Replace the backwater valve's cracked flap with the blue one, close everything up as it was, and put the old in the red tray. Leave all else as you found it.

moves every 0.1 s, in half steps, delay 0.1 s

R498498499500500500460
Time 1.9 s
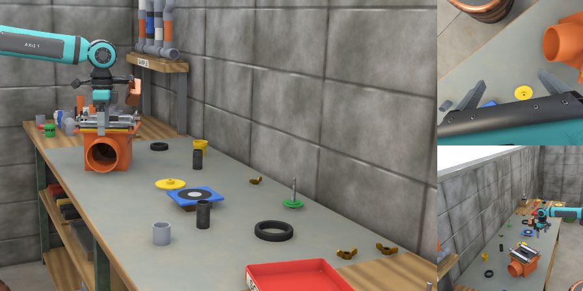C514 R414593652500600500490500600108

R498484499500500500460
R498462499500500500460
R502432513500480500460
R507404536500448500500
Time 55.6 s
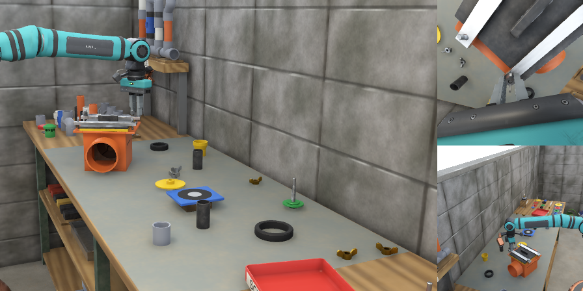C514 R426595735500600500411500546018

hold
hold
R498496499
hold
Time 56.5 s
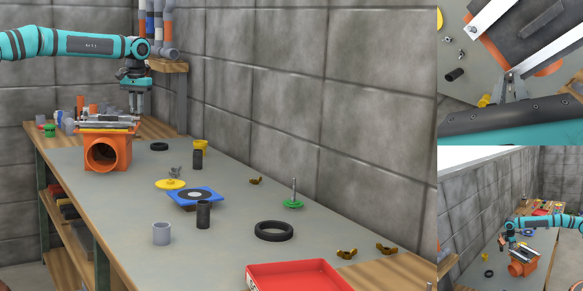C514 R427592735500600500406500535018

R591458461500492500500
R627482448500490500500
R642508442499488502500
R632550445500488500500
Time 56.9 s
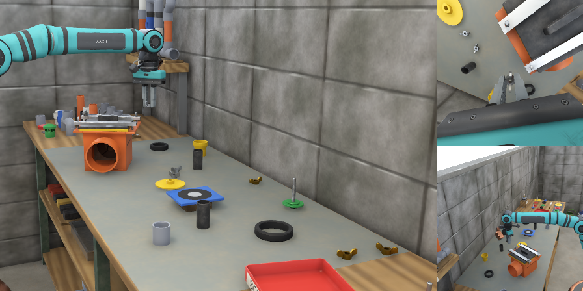C514 R449588727499600500404499529018

R611590453500486500500
R579628466499486497500
R554650476499486497500
R533662484501488498500
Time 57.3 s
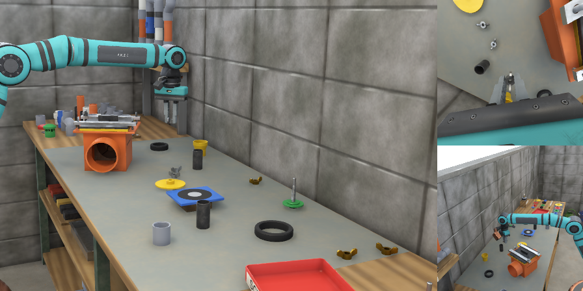C514 R462610721500600500402500521018

R518666489500488500500
R508646494500490500500
R501620496501492498500
R499584497
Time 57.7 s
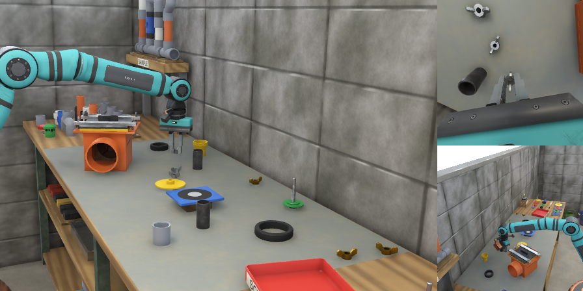C514 R464633721500600499401500516018

R499554497
R499526497
R499510497500500500518
hold
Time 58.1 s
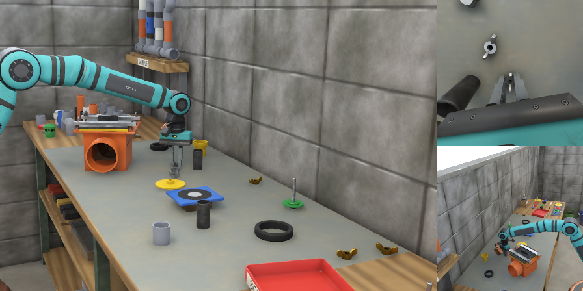C514 R464640720500600500401500515036

hold
hold
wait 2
R498470499
R498440499
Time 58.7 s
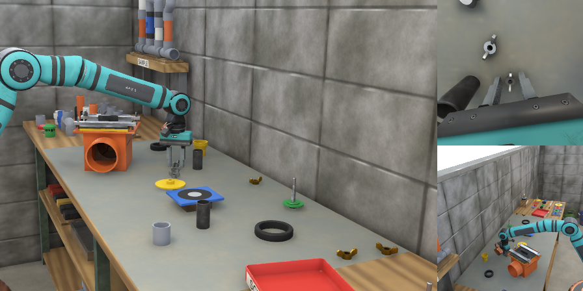C514 R464638720500600500401500515036

R494392500500496500500
R487358500500494500500
R474336502500492500500
R454332504500492500500
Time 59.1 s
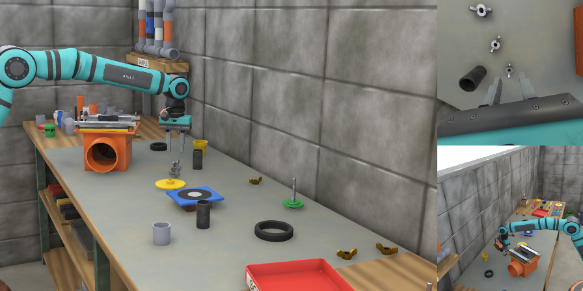C514 R463619721500600500401500512036

R427342509500492500500
R401356513500492500500
R373384518500492500500
R356408521500494500500
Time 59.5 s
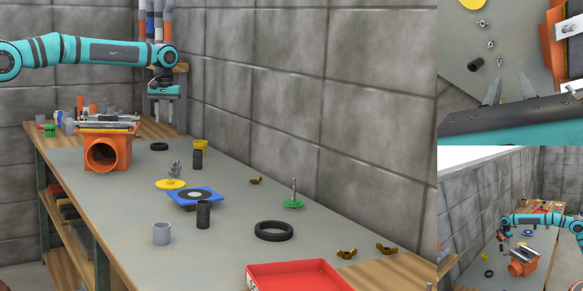C514 R445592724501600500400501507036

R340440524501494503500
R331464525501492503500
R325482523501492503500
R323492525500492500500
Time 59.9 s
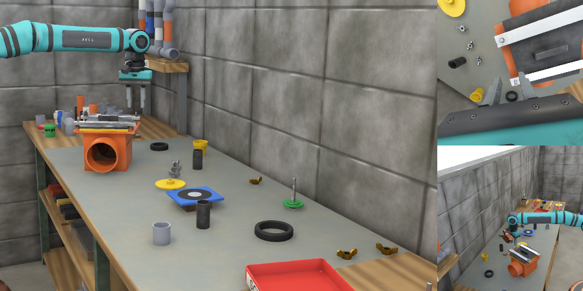C514 R417586728500600500400500502036

R323500525500492500500
R327504524500492500500
R347508522
R372510518501496503500
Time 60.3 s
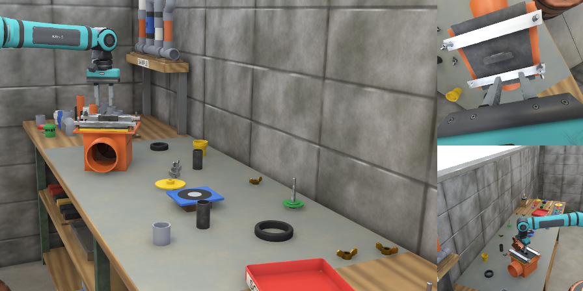C514 R389587732501600500400501498036

R411514512501496503500
R443516506
R472512501
R487506500
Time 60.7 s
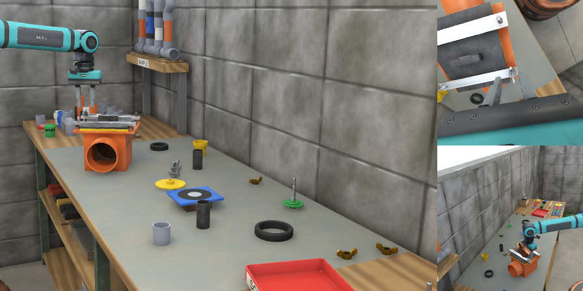C514 R379590733500600500400500497036

hold
hold
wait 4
R498512499
R498526499
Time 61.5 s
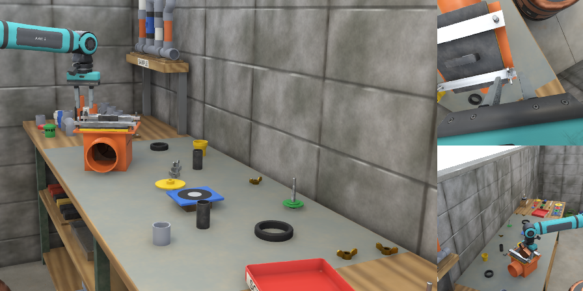C514 R379591734500600500400500497036

R498534499
R498532499
hold
R499508497
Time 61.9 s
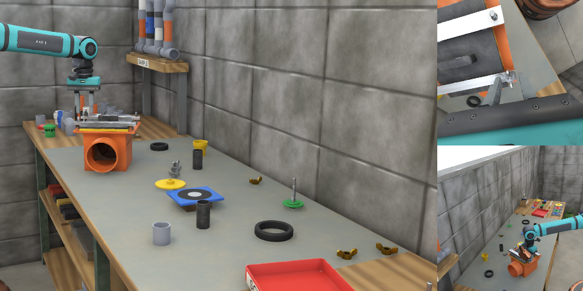C514 R379596734500600500400500497036

R499500497
hold
R499498497500502500464
hold
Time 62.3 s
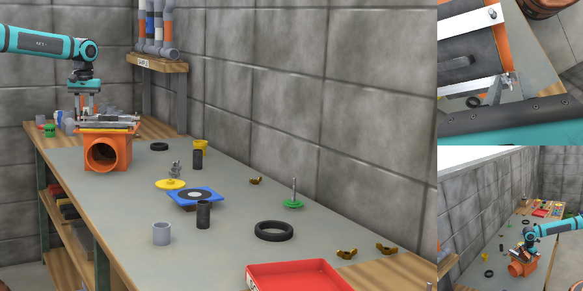C514 R379597734500600500400500497026

hold
hold
hold
hold
R498496499500454500500
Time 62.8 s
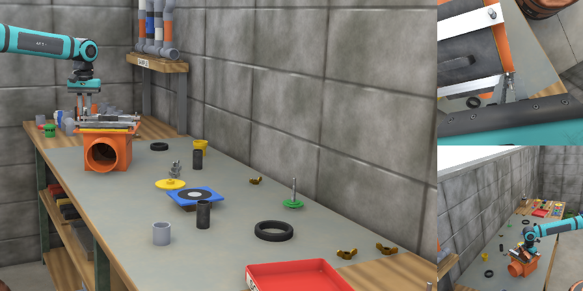C514 R379597734500600500400500497017

R498496499500410500500
R498496499500374500500
R499496497501366498500
R499496497501362498500
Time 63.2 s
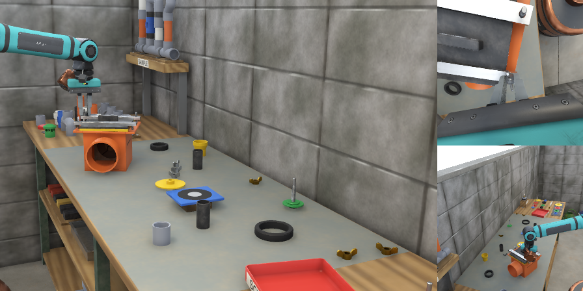C514 R379597734500600500419500441017

R499496497500366500529
R499496497500398500500
R498498499500442500500
hold
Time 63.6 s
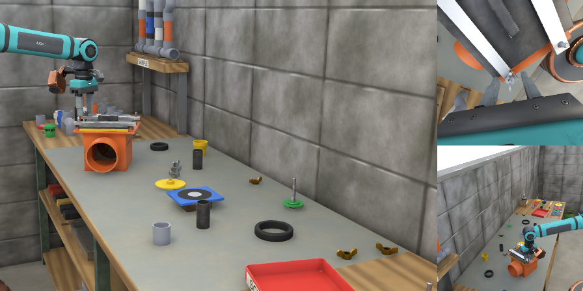C514 R379596734500600500470500405046

R498498499500498500500
R499496497500538500500
R499494496500580500500
R518494491500584500500
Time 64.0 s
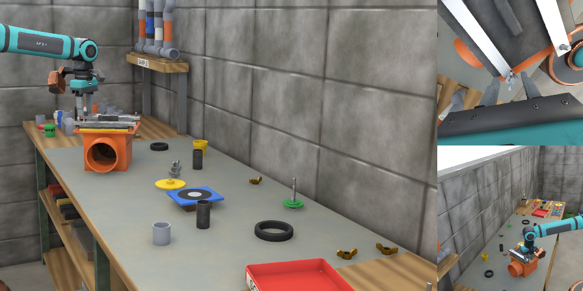C514 R379596734500600500448500415046

R542494487500554500500
R555496493
R551498505
R540498520
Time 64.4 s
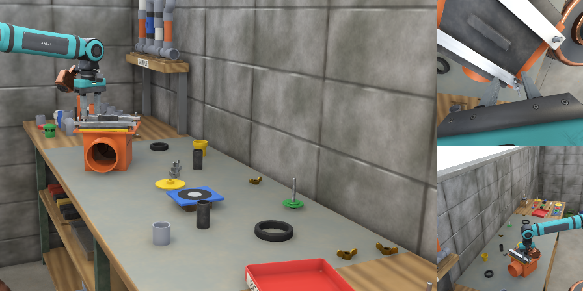C514 R387596733499600500435500424046

R528498530
R512496540
R495498545
R479496544
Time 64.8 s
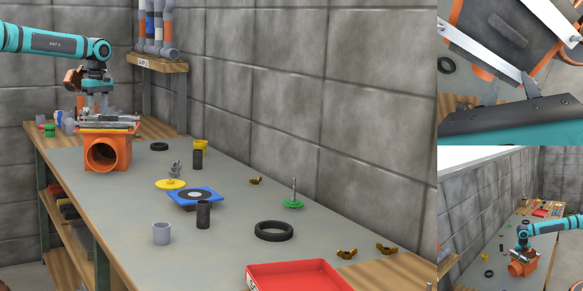C514 R390596739500600500435499424046

R466496539
R458496530
R451498521
R452496505
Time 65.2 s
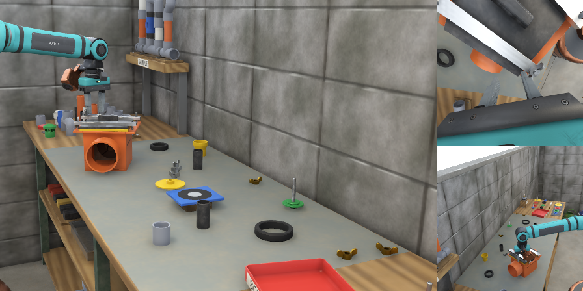C514 R383596746500600500435500424045

R458496488
R470496482
hold
hold
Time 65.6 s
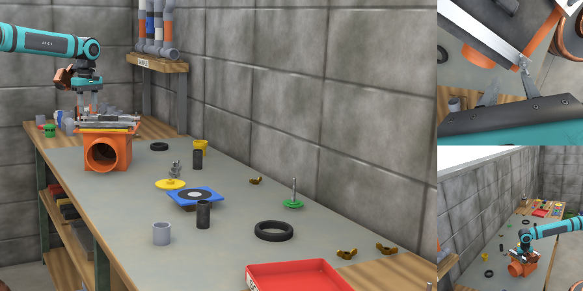C514 R379596744500600500435500424045

hold
hold
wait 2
R490498486
R484498471
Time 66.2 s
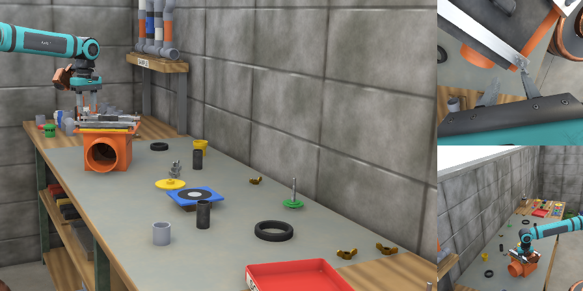C514 R379596743500600500435500424045

R489498458
R501496452
R520496454
R531496458
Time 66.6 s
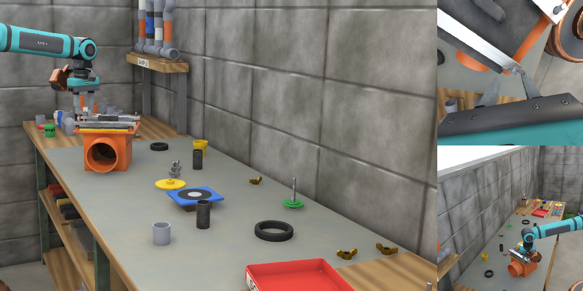C514 R378596737500600500435500424045

R541496467
R546496477
R544496494
R541498510
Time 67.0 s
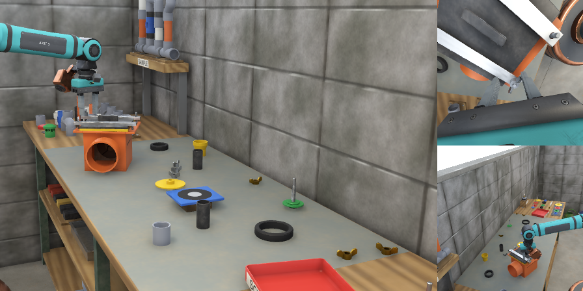C514 R386596733499600500435500424046

R532498524
R523498531
R510496539
R496498543
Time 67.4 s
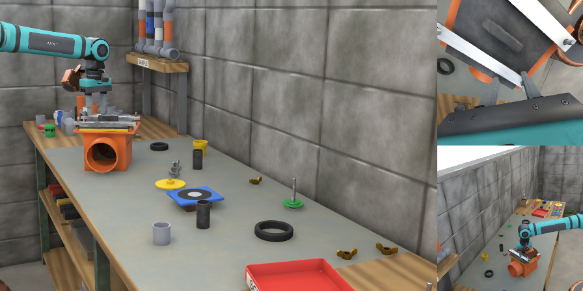C514 R390596736499600500435499424046

R479496544
R466496537
R456496530
R451498521
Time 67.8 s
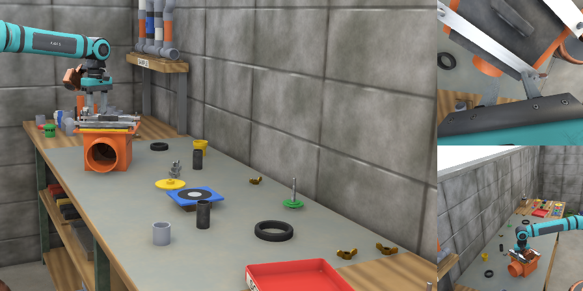C514 R387596744500600499435499424046

R452498505
R455496489
R462496475
R470496464
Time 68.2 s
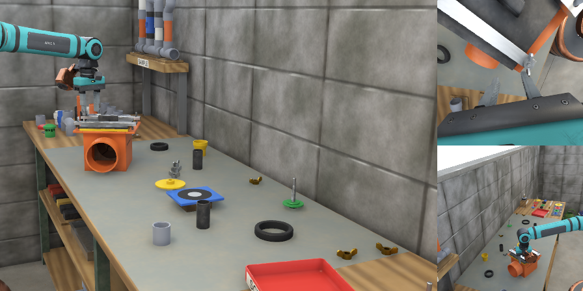C514 R380596745500600500435500424045

R485496457
R499498453
R516496453
R529496457
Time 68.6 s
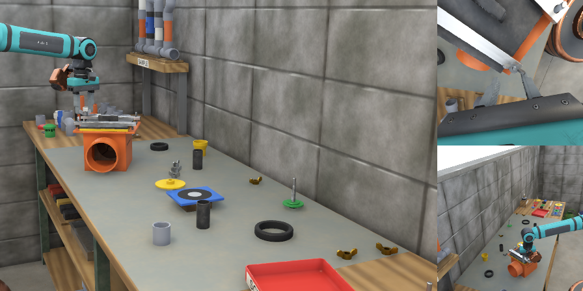C514 R378596737500600500435500424045

R539496465
R545496473
R544498489
R540498505
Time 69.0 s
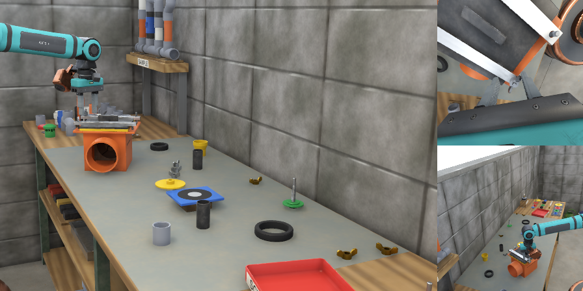C514 R384596733499600500435500424046

R535498520
R528498529
R513496536
R499498542
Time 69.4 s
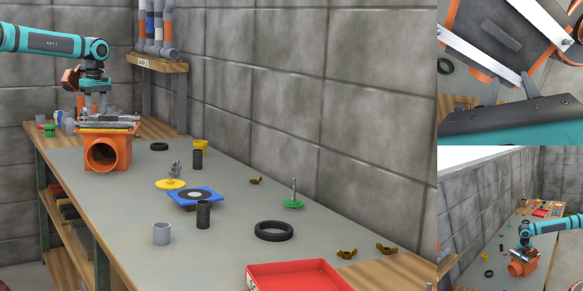C514 R390596736500600500435500424046

R481496544
R469496540
R459496533
R454496524
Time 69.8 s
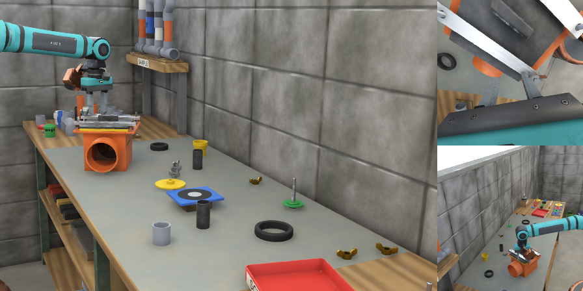C514 R387596744500600499435500424046

R453496509
R454496493
R459498478
R467498468
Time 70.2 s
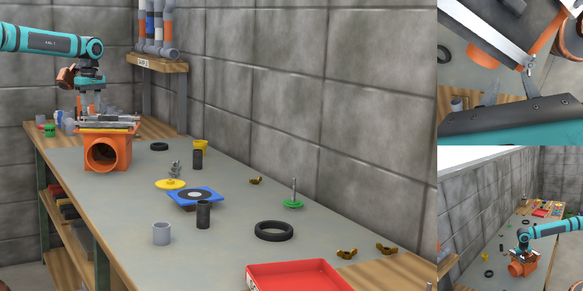C514 R380596745500600500435500424045

R480496459
R494496454
R512496453
R525496456
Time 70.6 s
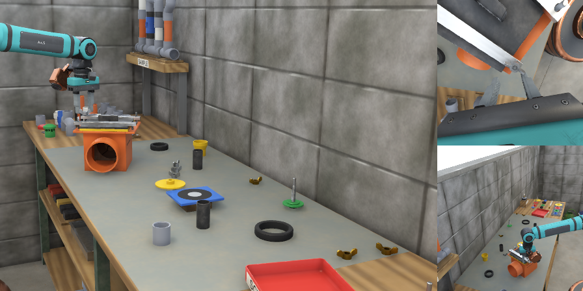C514 R377595739500600500435500424045

R536498462
R544496470
R546496484
R542496501
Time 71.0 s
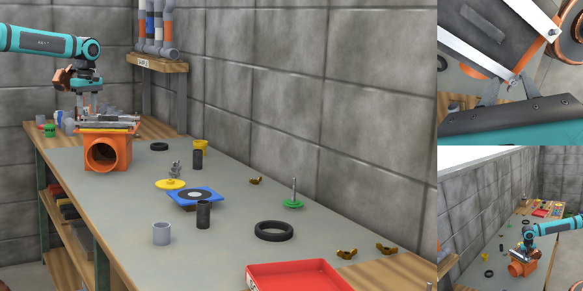C514 R385595733500600500435500424046

R537498515
R529498527
R518498535
R505498542
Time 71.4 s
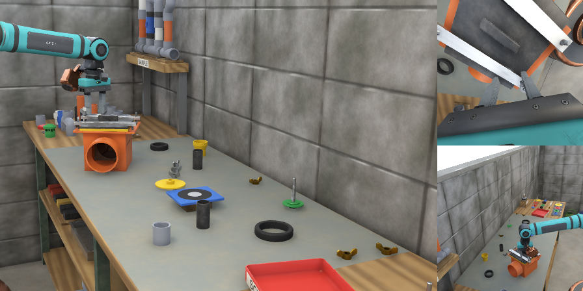C514 R390595736499600500435499424046

R488498542
R474496540
R461496533
R454496529
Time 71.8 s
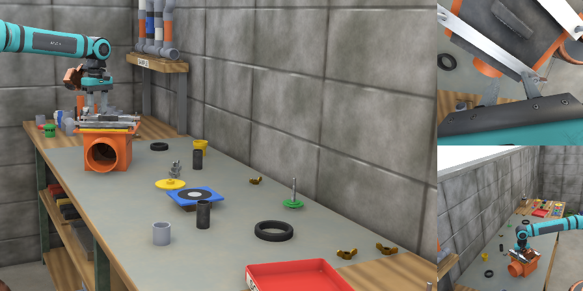C514 R387595743500600499435499424046

R451496515
R452496499
R458496481
R465498471
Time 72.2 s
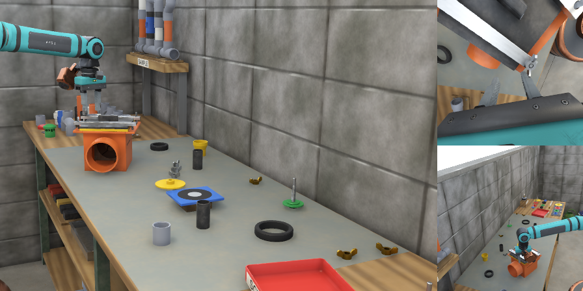C514 R380595745500600500435500424045

R477496461
R489498456
R507496454
R522496455
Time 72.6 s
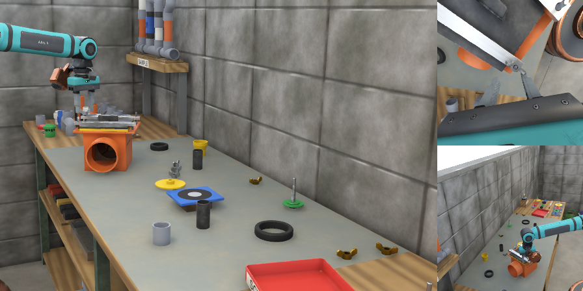C514 R377595739500600500435500424045

R535498459
R541496467
R544496483
R535496497
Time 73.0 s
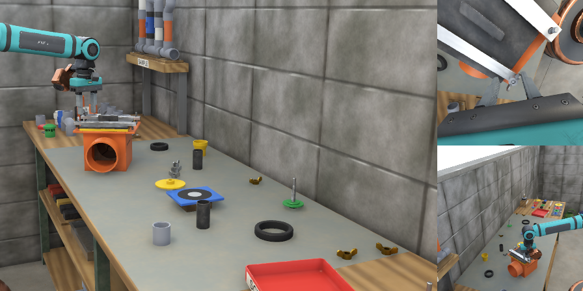C514 R384595733500600500435500424046

R494500504
R454502504
R447500501
R466500499501500498460
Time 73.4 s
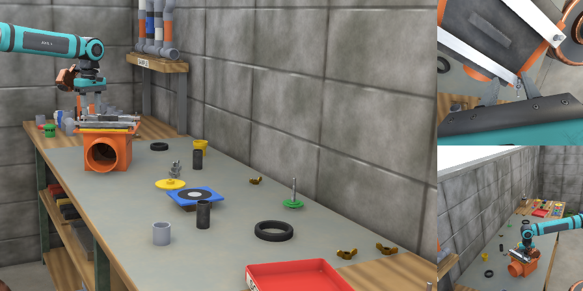C514 R382595734500600500435500424046

R487498500500500500460
R496498499500500500466
hold
R499496497500496500500
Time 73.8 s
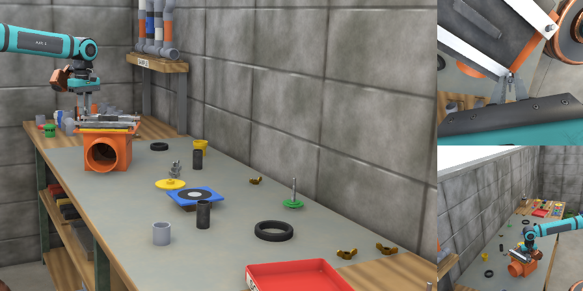C514 R379596734500600500435500424018

R499494497500472500500
R499492497500444500500
R499490497500422500500
R499490497500418500500
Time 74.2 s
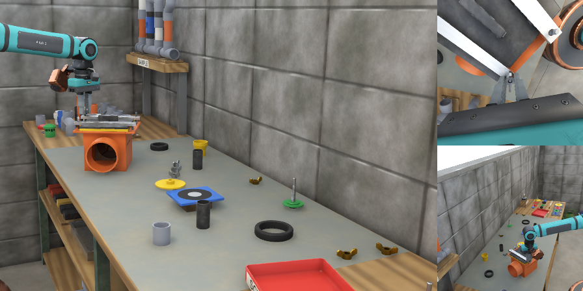C514 R379595734500600500451500413018

R499492497500442500500
R498494499500470500500
hold
hold
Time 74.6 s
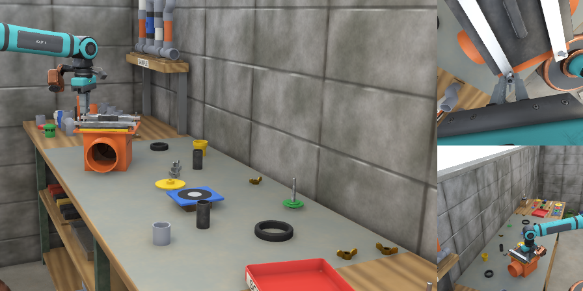C514 R379594734500600500481500402018

hold
R502474494
R514454490
R553446476502498501500
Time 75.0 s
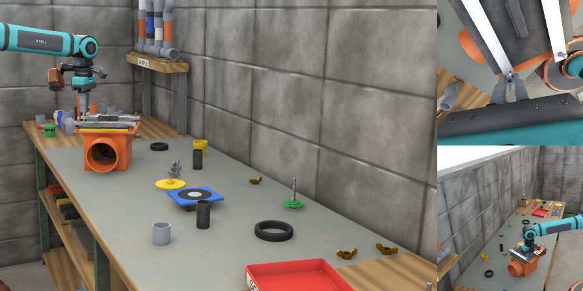C514 R381590733500600500481500402018

R594458460
R632476445500498500500
R652488437
R659496435499498497500
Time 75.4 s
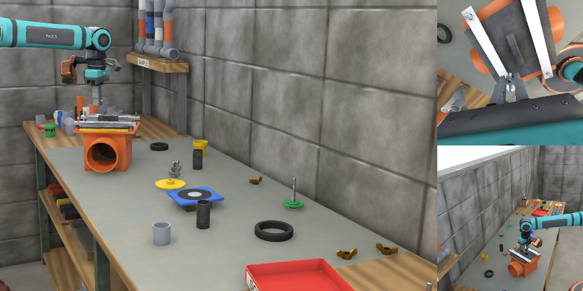C514 R403586725499600500483500402018

R662498432
R662498432499498497500
R664500433
R664502433499498497500
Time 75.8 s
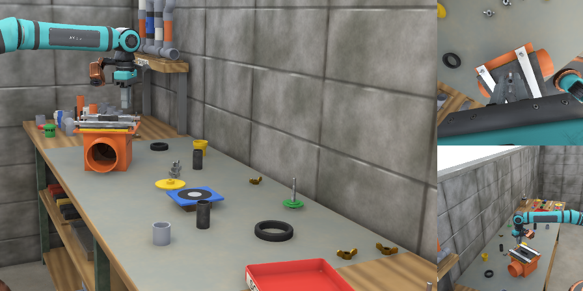C514 R427586715499600500484500401018

R664508433
R662520432501498498500
R659536435
R649560439499498497500
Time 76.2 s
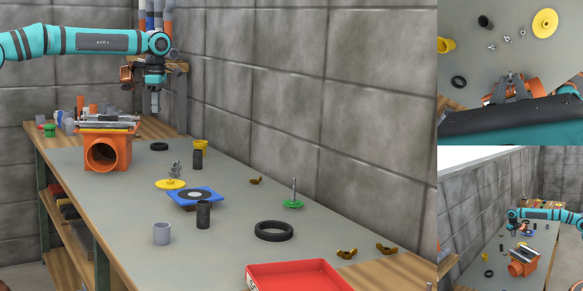C514 R458590703499600501485501401018

R639582444499498497500
R618610451
R598632459500498500500
R569652471500498500500
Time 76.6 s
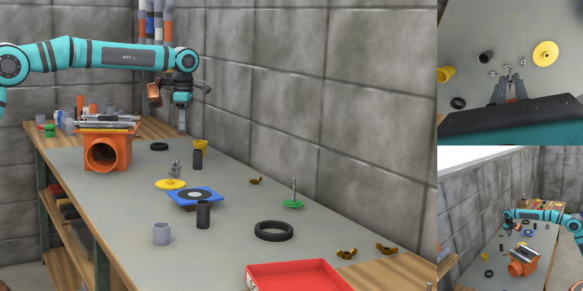C514 R478609696499600500486500401018

R547660480
R525648489499498497500
R511626493
R501592496
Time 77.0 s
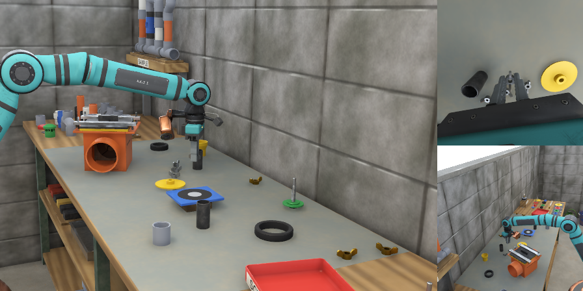C514 R483634694500600500487500401018

R499560497
R496530499
R498508499502500501518
hold
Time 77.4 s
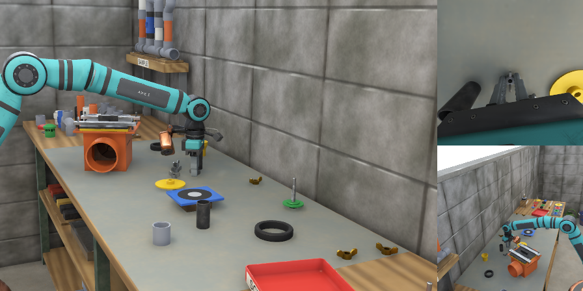C514 R483640694500600500487500401018

R499498497
hold
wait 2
R499470497
R499438497500506500500
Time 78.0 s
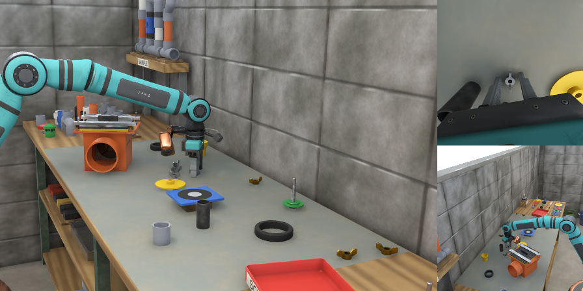C514 R483640694500600500487500401036

R498390499500534500500
R498354499500566500504
R496332501500594500500
R489322501500606500500
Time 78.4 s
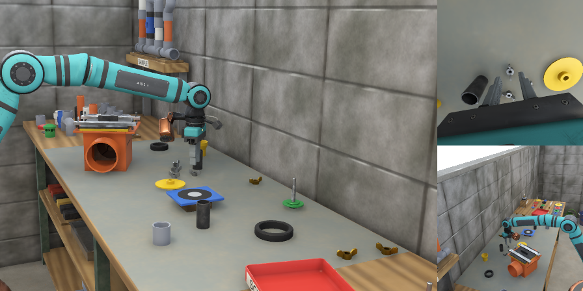C514 R483622694500600500465500406040

R480322504500610500500
R463324509500612500500
R441332518500612500500
R418344525500612500500
